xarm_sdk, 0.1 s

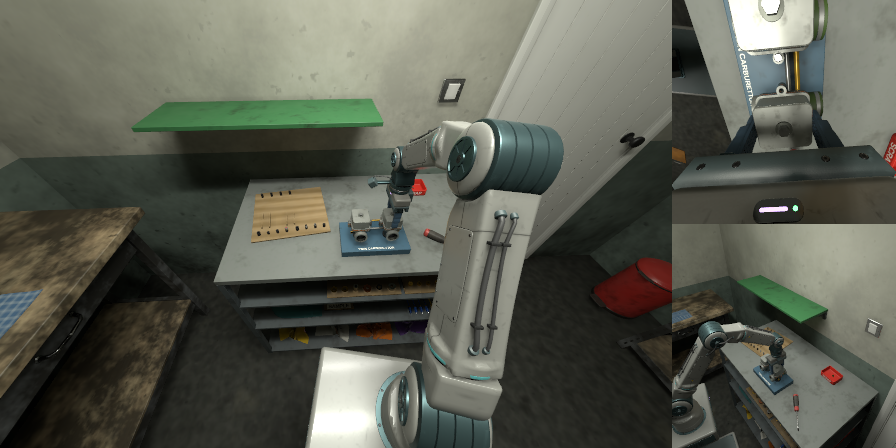R 586 40 125, 0 0 -100, 98 19 0, 65. Camera 2 160 672, 69 9 -72, 13 -99 0
arm.set_servo_cartesian([586.0, 40.0, 124.7, -179.9, -0.1, 100.7])
arm.set_gripper_position(505)

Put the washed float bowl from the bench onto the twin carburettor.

arm.set_servo_cartesian([586.1, 40.0, 121.6, -179.8, -0.3, 100.3])
arm.set_gripper_position(428)
